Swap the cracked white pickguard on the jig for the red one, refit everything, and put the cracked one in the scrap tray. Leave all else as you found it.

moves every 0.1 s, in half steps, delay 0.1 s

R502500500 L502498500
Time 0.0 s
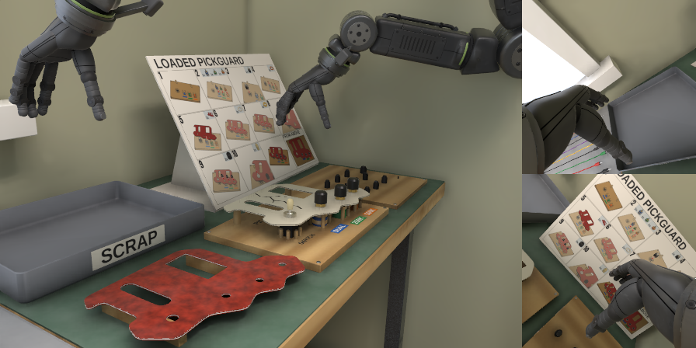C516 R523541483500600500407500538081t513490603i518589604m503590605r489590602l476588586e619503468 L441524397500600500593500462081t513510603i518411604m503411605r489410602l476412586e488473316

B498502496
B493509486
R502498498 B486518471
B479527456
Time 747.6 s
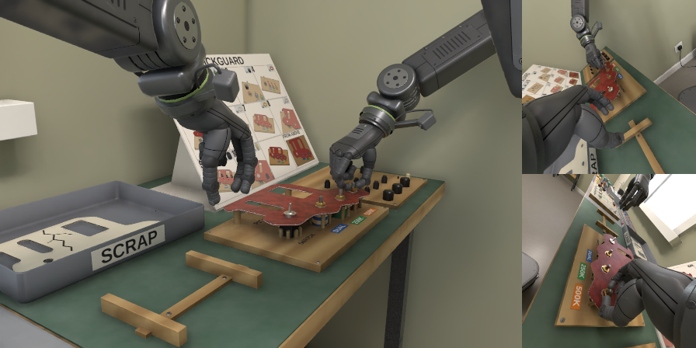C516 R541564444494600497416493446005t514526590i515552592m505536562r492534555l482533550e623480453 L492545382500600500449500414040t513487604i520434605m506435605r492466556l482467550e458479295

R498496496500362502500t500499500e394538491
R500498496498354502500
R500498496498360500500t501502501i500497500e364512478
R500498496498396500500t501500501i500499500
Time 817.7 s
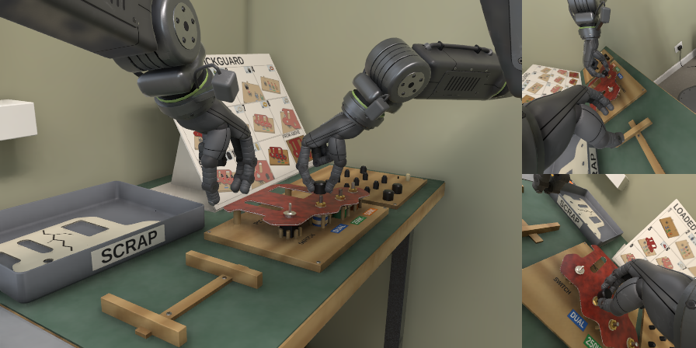C516 R525555423499600500410499543012t513527604i520552605m505552605r492536547l482535542e617512443 L492545382500600500449500414040t513487604i520434605m506435605r492466556l482467550e458479295

R506504501t501507498i499496499m500497499
R506506501r500501500
R506508503
R504510502
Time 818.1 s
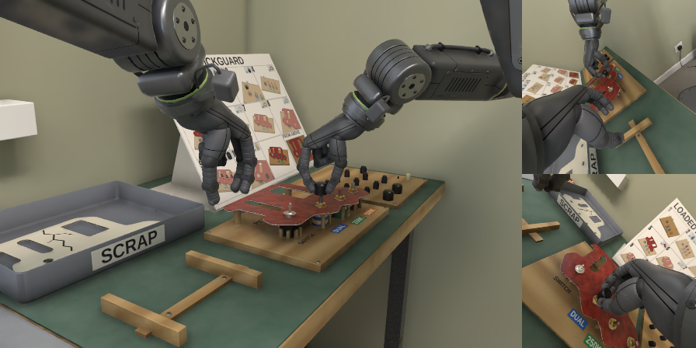C516 R526556423499600500410499543013t513527604i520552605m505553605r492536547l482535542e617512443 L492545382500600500449500414040t513487604i520434605m506435605r492466556l482467550e458479295

R504512500
R504512500
R504512498
R502510500
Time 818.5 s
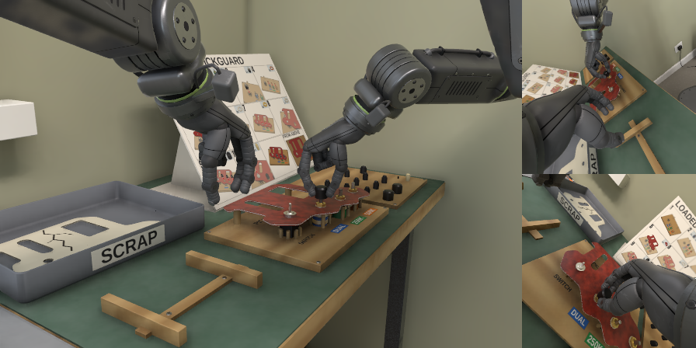C516 R526557423499600500410499543013t513527604i520552605m505553605r492536547l482535542e618512443 L492545382500600500449500414040t513487604i520434605m506435605r492466556l482467550e458479295

hold
hold
R502500498
hold
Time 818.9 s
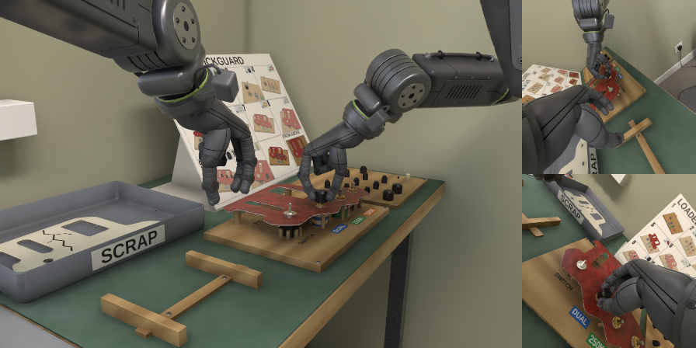C516 R526559424499600500410499543013t513527604i520552605m505553605r492536547l482535542e618513443 L492545382500600500449500414040t513487604i520434605m506435605r492466556l482467550e458479295

hold
Rt500504499i500498499m500498499
Rt500499500i500499500m500499500
Ri500501500m500501500
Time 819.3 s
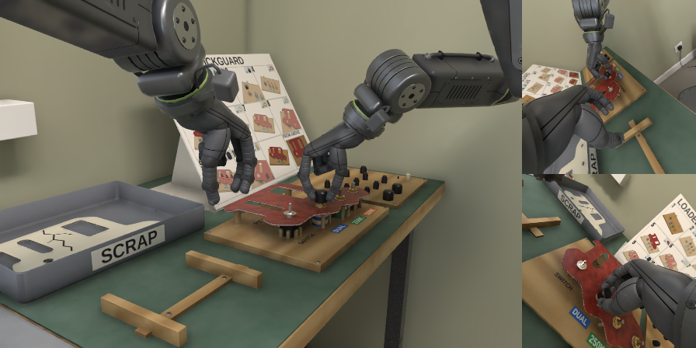C516 R526559423499600500410499543013t513527604i520552605m505553605r492536547l482535542e618513443 L492545382500600500449500414040t513487604i520434605m506435605r492466556l482467550e458479295

Rt500499500i500502500m500502500
Rt500498500i500503500m500503500
Rt500497500i500503500m500503500
Rt500495500i500505500m500504500r500498502l500499503
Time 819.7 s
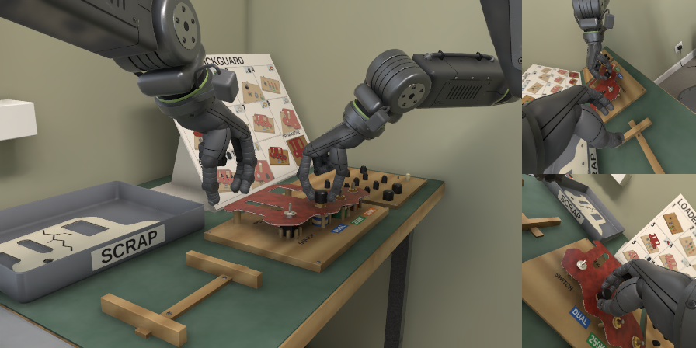C516 R526559423499600500410499543017t513525604i520555605m505555605r492536547l482535542e618513443 L492545382500600500449500414040t513487604i520434605m506435605r492466556l482467550e458479295

Rr500499502
Rr500498505l501498505
Rr500500504l500500503
R502494500r500500503l500500502
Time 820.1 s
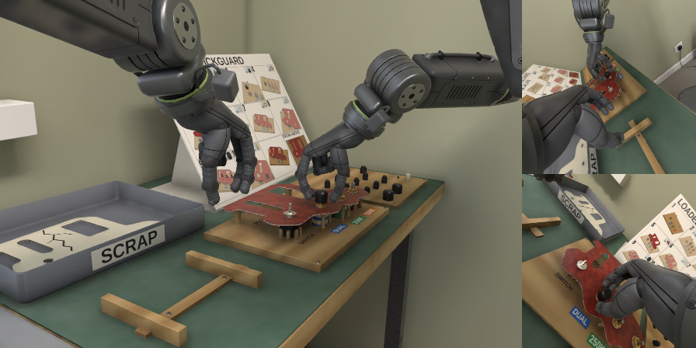C516 R526559423499600500410499543026t513520604i520559606m505559605r492535550l482534546e618513443 L492545382500600500449500414040t513487604i520434605m506435605r492466556l482467550e458479295

R502488500r500500502l500500501
R502482500l500500501
R502476498r500500502l500500501
R502476498
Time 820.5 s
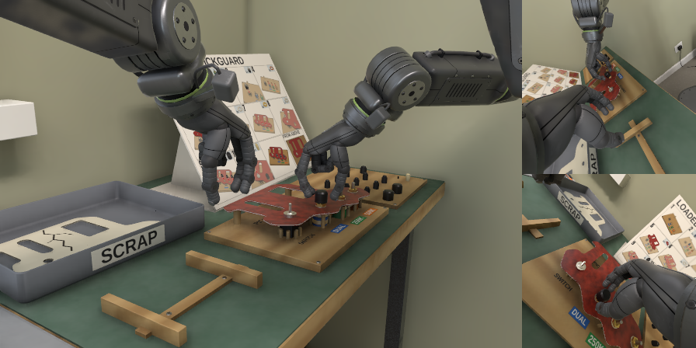C516 R526558423499600500410499543027t513520604i520559606m505559605r492534554l482534548e618513443 L492545382500600500449500414040t513487604i520434605m506435605r492466556l482467550e458479295

R500478498r500500501
R500484498r500499501l501500501
Rl501499501
hold
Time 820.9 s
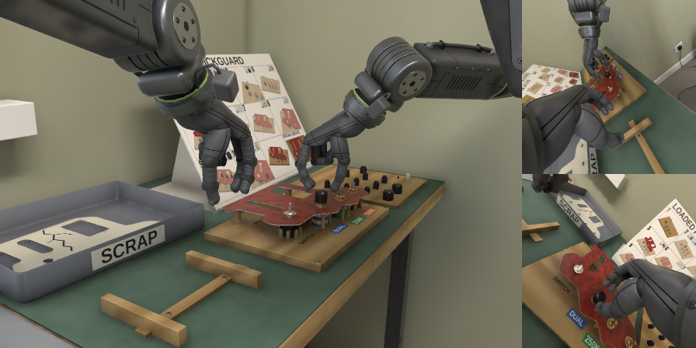C516 R526555423499600500410499543027t513520604i520559606m505559605r492534555l482534549e617511443 L492545382500600500449500414040t513487604i520434605m506435605r492466556l482467550e458479295

hold
Rt500505500i500494500m500495500
hold
Ri500494500m500495500
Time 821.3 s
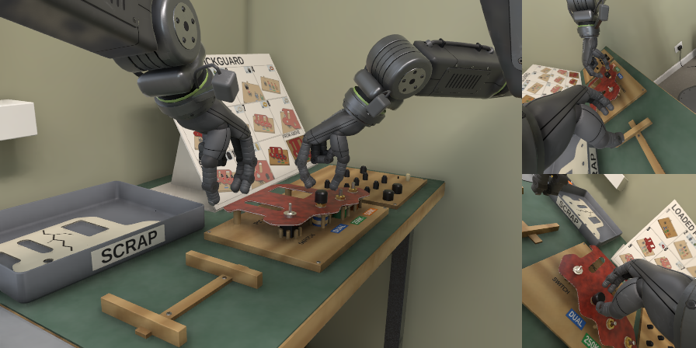C516 R526554423499600500410499543022t513522604i520557606m505556605r492533556l482533550e617511444 L492545382500600500449500414040t513487604i520434605m506435605r492466556l482467550e458479295

Rt499504500i500494500m500495500
Rt499504500i500494500m500495500
Rt500504500i500494500m500495500
Rt500504500i500494500m500495500
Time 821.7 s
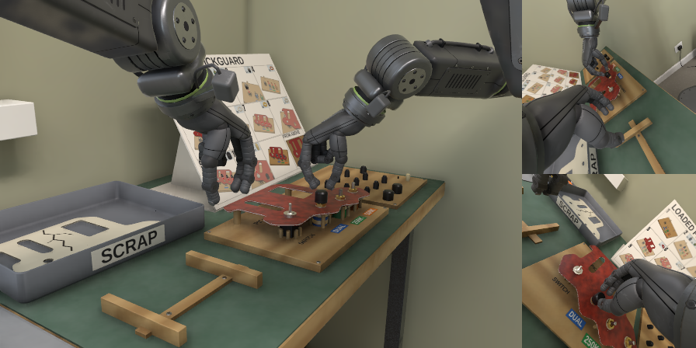C516 R526554423499600500410499543010t512527604i520549606m505550605r492533556l482533550e617511444 L492545382500600500449500414040t513487604i520434605m506435605r492466556l482467550e458479295

Rt500504500i500494500m500495500
Rt500504500i499495499m500495500
Rt500505500m500495500
R502502500t500505500
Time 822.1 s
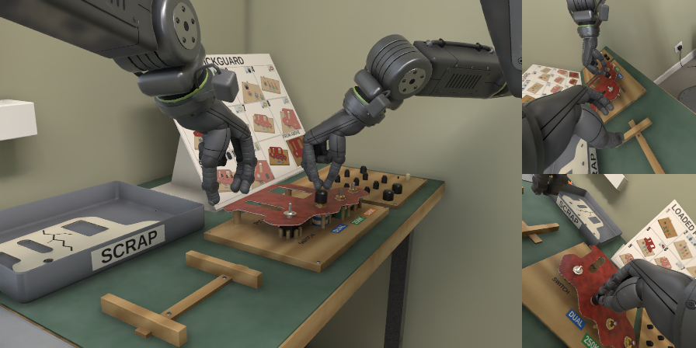C516 R526554423499600500410499543000t513531605i520543606m506545606r492533556l482533550e617511444 L492545382500600500449500414040t513487604i520434605m506435605r492466556l482467550e458479295

R502506500m500499500
R502510500t501508497i499496499m499496498r500500499
R502514498t501510496i499494498m499495497r500500497l500500498
R502516498t500504498i500496499m500496498
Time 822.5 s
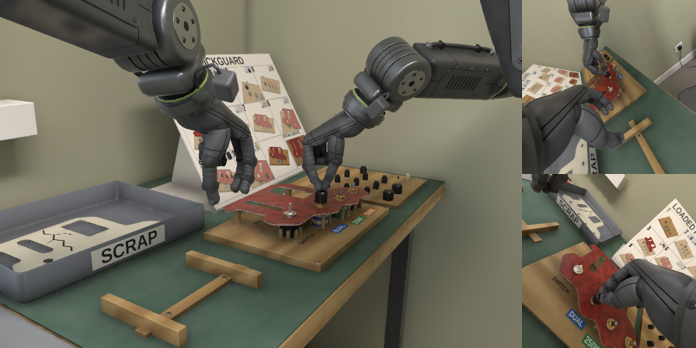C516 R525555423499600500410499543000t513535604i520542605m505542605r492533555l482533550e617512443 L492545382500600500449500414040t513487604i520434605m506435605r492466556l482467550e458479295

R502520498t501507497i499496498m500496498l500500498
R502522500i499498499m500498499r500501498l500501499
R502524500i499498499m500497499
R504524500
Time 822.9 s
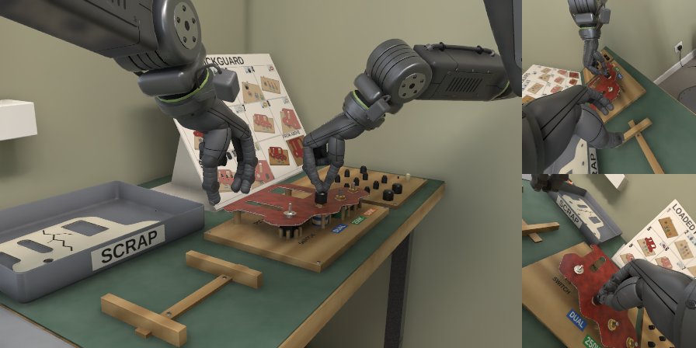C516 R525555423498600500410498543000t512533604i519539604m505540604r492534552l482533547e617512443 L492545381500600500449500414040t513487604i520434605m506435605r492466556l482467550e458479295

hold
R504516500r500500501
R504508500
R504498500t501508498i500499500m499500500l500499500
R504488498t501501499i501506501m500506501r500500501l500500501
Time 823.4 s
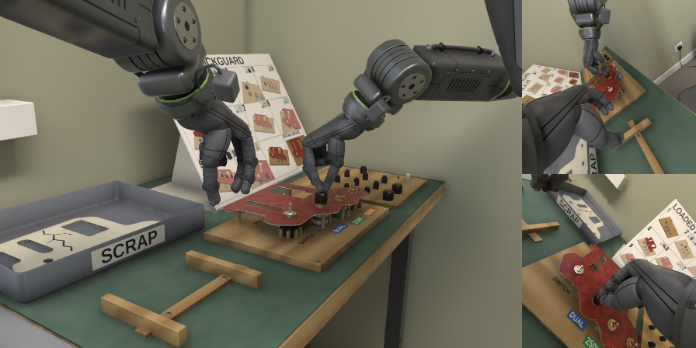C516 R525555423498600500410498543000t512533604i519539604m506539604r492534552l482534547e617512443 L492545382500600500449500414040t513487604i520434605m506435605r492466556l482467550e458479295

R504482498500500498500t501493500i501513501m501513501r500500502
Rt500490500i500515500m501515500l500500501
Ri500511499m500511500r500500502l500500501
Rl500500501
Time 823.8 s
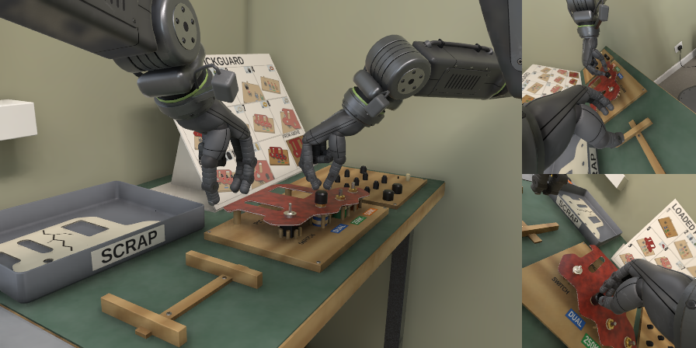C516 R525554424500600500410500543009t513528604i520549606m506550605r492534554l482534548e617512444 L492545382500600500449500414040t513487604i520434605m506435605r492466556l482467550e458479295

Rt500498500i500503500
Rl501499501
hold
R506498503t500494500i500505500m500505500
R511494509500504500500t500493500i500506500m500506500
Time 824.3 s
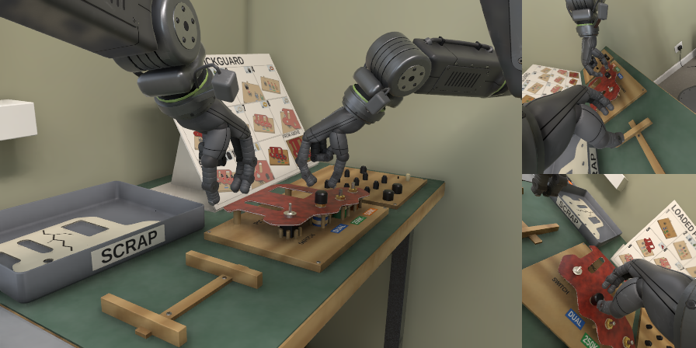C516 R526553423500600500410500543020t513523604i520556605m506556605r492534555l482533550e617511444 L492545382500600500449500414040t513487604i520434605m506435605r492466556l482467550e458479295

R522492520500508500500
R533488534500512500500e533482509
R549486549500514500500e553474512
R565484567500516500500e573464512
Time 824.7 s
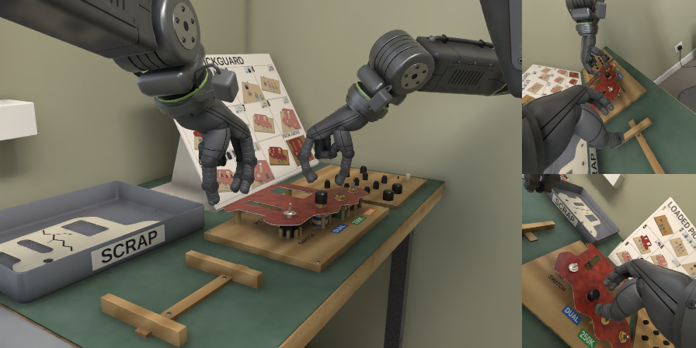C516 R528552426500600500411500545032t512517604i520562605m506562605r492534555l482533550e619510444 L492545382500600500449500414040t513487604i520434605m506435605r492466556l482467550e458479295

R582486583500516500500
R596490598500516500500
R606496605500516500500
R611502612500518500500
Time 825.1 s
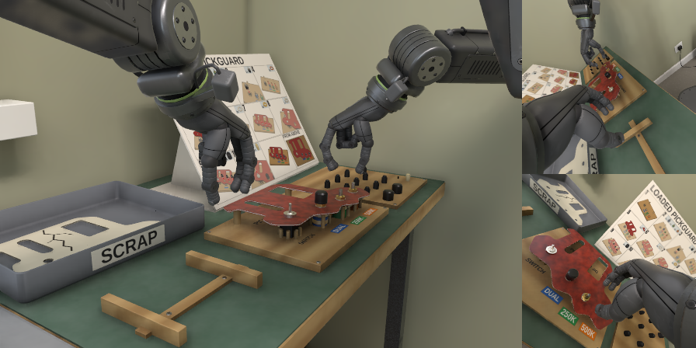C516 R539550437500600500415500553032t512517604i520562605m506562605r492534555l482533550e632505445 L492545382500600500449500414040t513487604i520434605m506435605r492466556l482467550e458479295

R611512612500518500500
R609522612500518500500
R602536605500516500500
R593548596502516500500
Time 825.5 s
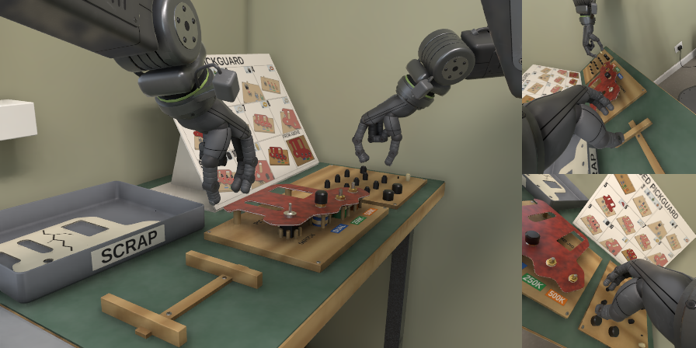C516 R553551453500600500419500559032t512517604i520562605m506562605r492534555l482533550e649497442 L492545382500600500449500414040t513487604i520434605m506435605r492466556l482467550e458479295

R575558576502514500500
R553562552502514500500e515498492
R531560529e500510496
R515550514
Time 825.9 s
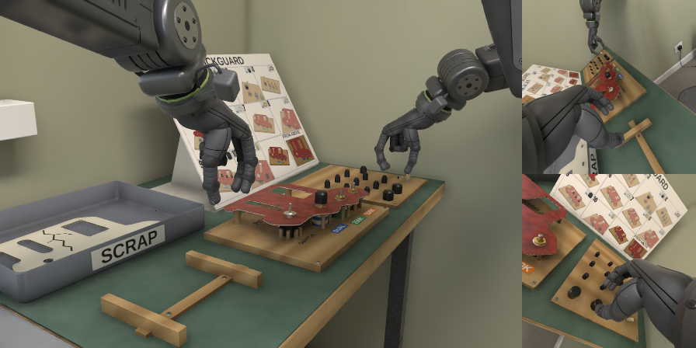C516 R567560468499600500425500566032t512517604i520562605m506562605r492534555l482533550e657495439 L493545382500600500449500414040t513487604i520434605m506435605r492466556l482467550e458479295

R506538503
R502528498500502500500
hold
R502508498
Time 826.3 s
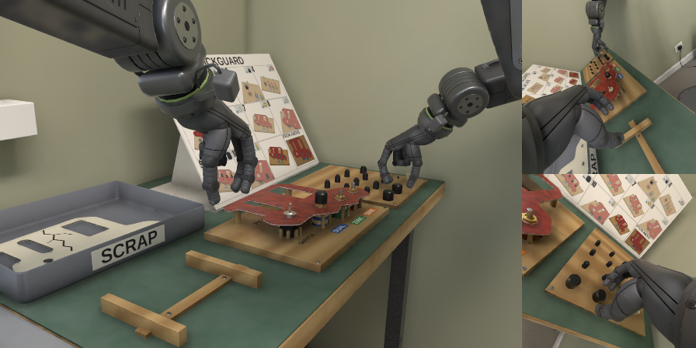C516 R569567470499600500427499568032t512517604i520562605m506562605r492534555l482533550e656496439 L492545382500600500449500414040t513487604i520434605m506435605r492466556l482467550e458479295

hold
hold
hold
R498502496t500503500i500498500m500498500
R497504492i500499500m500499500
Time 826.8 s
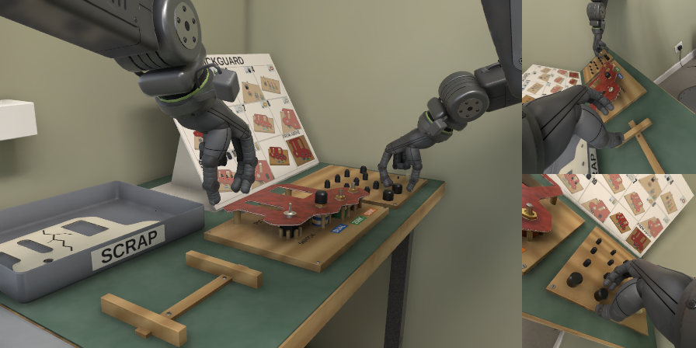C516 R569568470499600500427499568032t512517604i520562605m506562605r492534555l482533550e656497439 L492545382500600500449500414040t513487604i520434605m506435605r492466556l482467550e458479295

Rt501508499i500497500m499497500r500500498l500500499
R499504494t500500501i500501500m499500500r500499500l500500501
Rt500503500i500498500m500498500l500501500
Rt500498500i500499500r500500501l500500501
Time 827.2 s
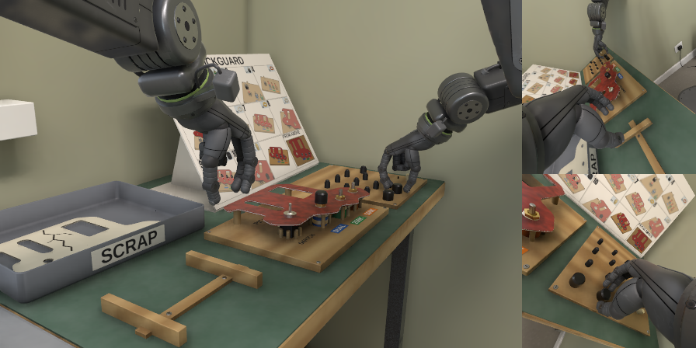C516 R569569469499600500427499568025t513522604i520560605m505560605r492534554l482533549e655498439 L492545382500600500449500414040t513487604i520434605m506435605r492466556l482467550e458479295

Rt500499500
Rt500502500i500498500m500498500
Rt500504500i500496500m500496500
Ri500496500m500496500
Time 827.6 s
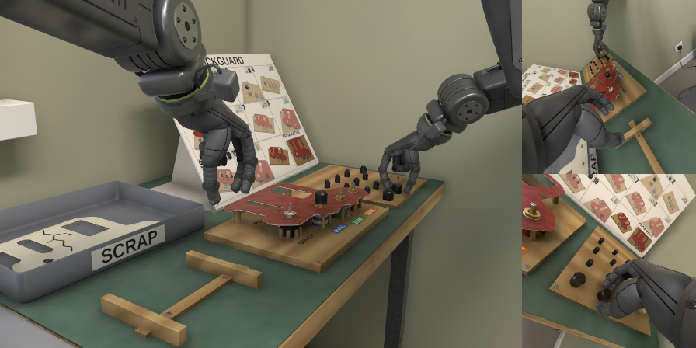C516 R569569469499600500427499568023t513522604i520558605m505558605r492534555l482533550e655498439 L492545382500600500449500414040t513487604i520434605m506435605r492466556l482467550e458479295

Rt500504500i500495500m500496500
Rt500503500i500496500m500496500
Rt500503500i500495500m500496500
Rt499500500i500499500m499500500
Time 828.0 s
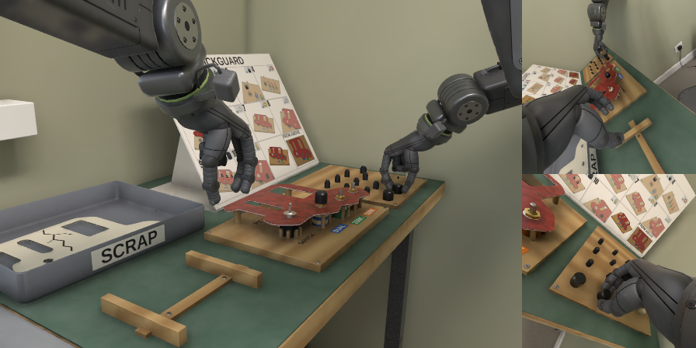C516 R569569469499600500427499568016t513525604i520553605m505553605r492534555l482533550e655498439 L492545382500600500449500414040t513487604i520434605m506435605r492466556l482467550e458479295

Rt500505498i499498499m500499499r500500499l500500499
Rt501510497i499497499m500497499r500500498l500500498
Rt502513496i499495498m500495498r500500497
Rt501511497l501500498
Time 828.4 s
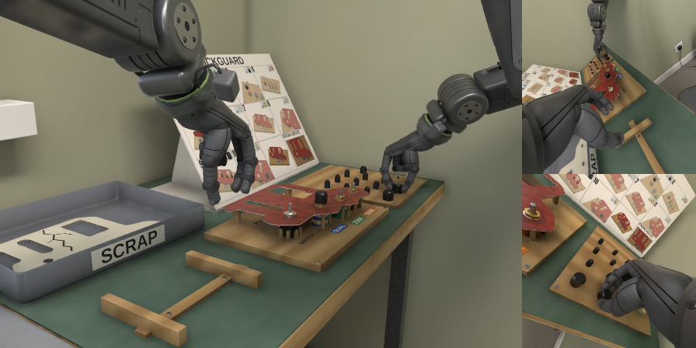C516 R569569469499600500427499568014t513527604i520553605m505553605r492534554l482533549e655498439 L492545382500600500449500414040t513487604i520434605m506435605r492466556l482467550e458479295

R502496498i499494498m500494498r500500498l501500498
R502490498r500500498
R502482498r500500498l500500498
R500476498r500500498l500500498
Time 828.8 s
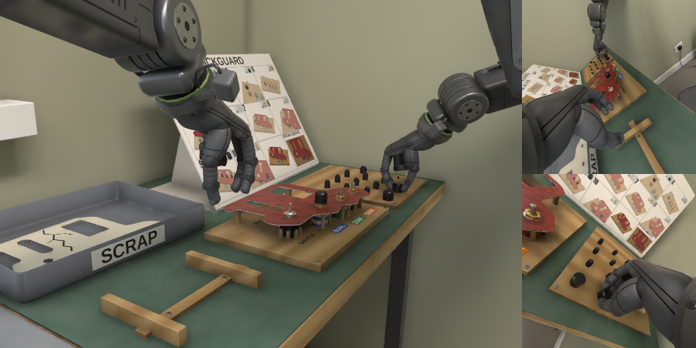C516 R569569469499600500427499568013t513527604i520552605m505552605r492534551l483533547e655498439 L492545382500600500449500414040t513487604i520434605m506435605r492466556l482467550e458479295

R500466498
R500458498r499500498l500500498
R495446491500498500500
R484438480500496500500
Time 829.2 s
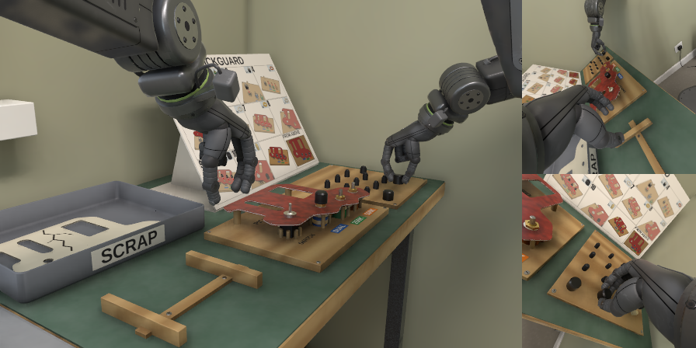C516 R569565469499600500427499568013t513527604i520552605m505552605r492534550l482533545e656496439 L492545382500600500449500414040t513487604i520434605m506435605r492466556l482467550e458479295

R462436456500494500500
R439442433500492500500r500501499l500501499
R421454411500490500500
R408464398500488500500e427532527
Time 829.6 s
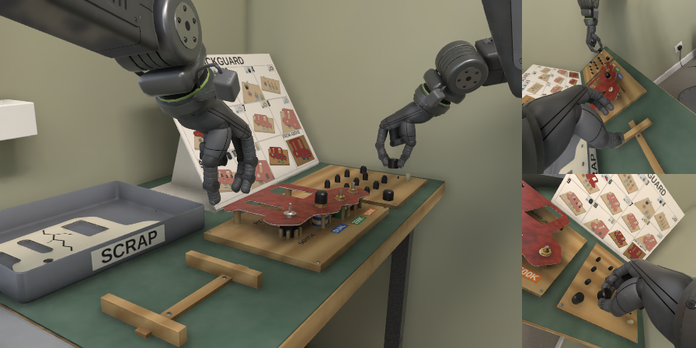C516 R563555462499600500425499566013t513527604i520552605m505552605r491534548l482533544e655494440 L493545382500600500449500414040t513487604i520434605m506435605r492466556l482467550e458479295

R403476393500488500500
R401484391500488500500
R406494396500490500500r500501499l500501500
R415500405500490500500
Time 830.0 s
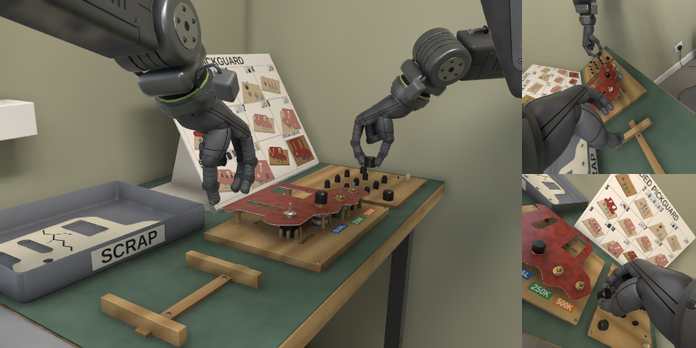C516 R548551447500600500421500561013t513527604i520552605m505552605r492534548l482534543e644500444 L492545382500600500449500414040t513487604i520434605m506435605r492466556l482467550e458479295

R430506418500490500500
R445512434500490500500
R463516454500490502500
R477520471500492502500e472512497
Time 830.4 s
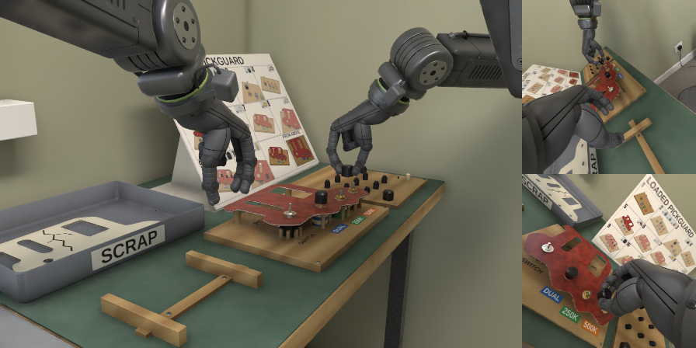C516 R537552434500600500418500557013t513527604i520552605m505552605r492535547l481535543e630507445 L492545382500600500449500414040t513487604i520434605m506435605r492466556l482467550e458479295

R489518487500494502500e486506499
R497514494
R500510498
hold
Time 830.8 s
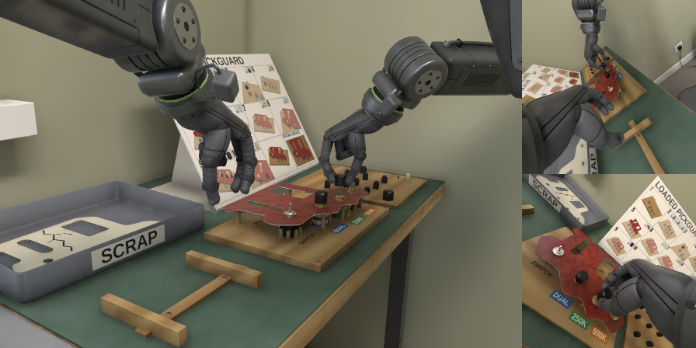C516 R534555432499600500416499555013t513527604i520552605m505552605r492535547l481535543e627509444 L492545382500600500449500414040t513487604i520434605m506435605r492466556l482467550e458479295

hold
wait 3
R504500500502500500500
R504502500504500500500
R504504500
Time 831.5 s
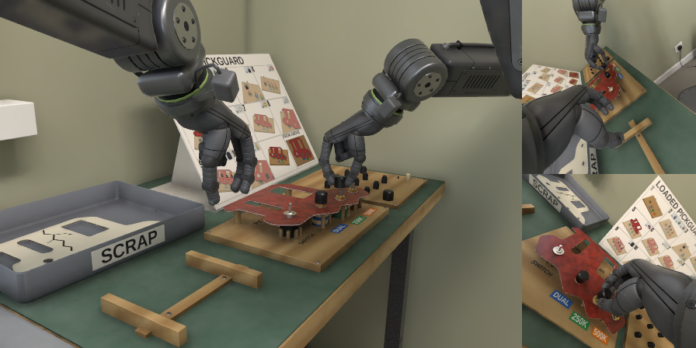C516 R534555432499600500416499555013t513527604i520552605m505552605r492535547l481535543e627510444 L492545382500600500449500414040t513487604i520434605m506435605r492466556l482467550e458479295

R504506500504500500500
R504508500504500500500
R504510500504500500500
R504510500
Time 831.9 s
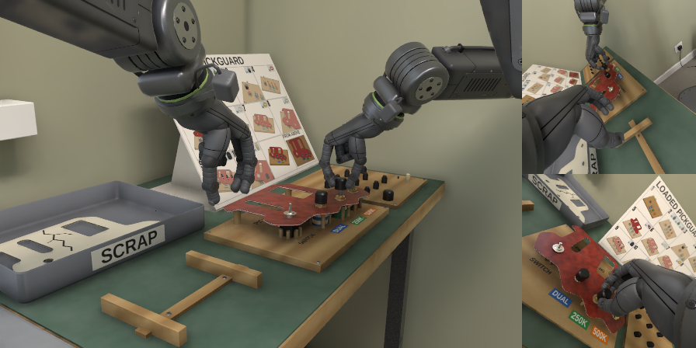C516 R535556432499600503416498555013t513527604i520552605m505552605r492535547l481535543e627510444 L492545382500600500449500414040t513487604i520434605m506435605r492466556l482467550e458479295

R504512500
R502512498
hold
R502504498
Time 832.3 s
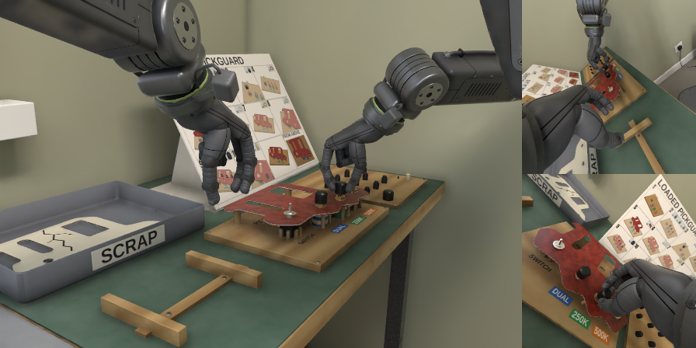C516 R535558433499600503416497555013t513527604i520552605m505552605r492535547l481535543e627511443 L492545382500600500449500414040t513487604i520434605m506435605r492466556l482467550e458479295

hold
hold
Rt501507498i499496499m500495498r500501500
Rt500502499i500499499m500498499
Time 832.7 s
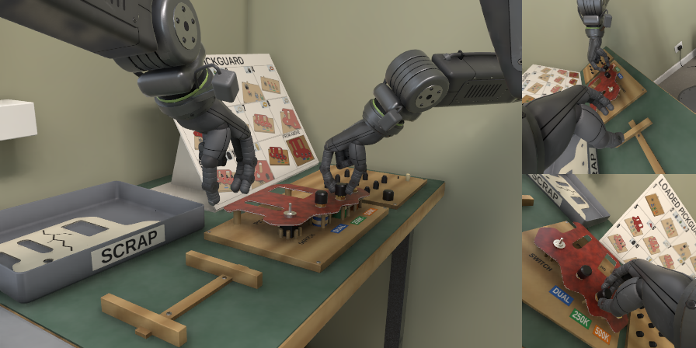C516 R535559433499600504416497555013t513527604i520552605m505552605r492535547l481535543e627511443 L492545382500600500449500414040t513487604i520434605m506435605r492466556l482467550e458479295

Rt500499500i500501500m500501500r500499500
Rt500499500i500501500r500499500
Rt500499500i500502500m500502500
Rt500498500i500502500m500502500
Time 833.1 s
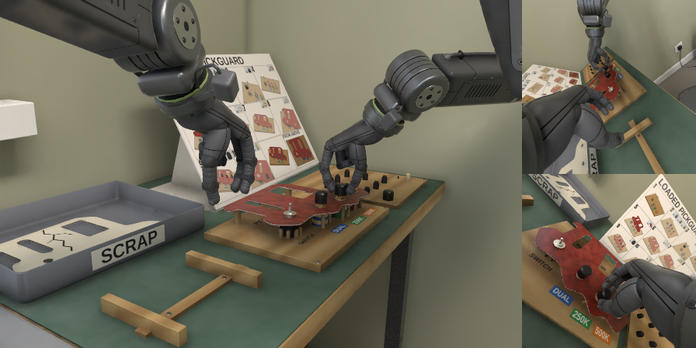C516 R535559433499600503416497555016t513525604i520554605m505554605r492535547l481535543e627511443 L492545382500600500449500414040t513487604i520434605m506435605r492466556l482467550e458479295

Rt500496500i500505500m500505500
Ri500503500
Rt500497500i500502500r500500502l500499503
Ri500501500r500499505
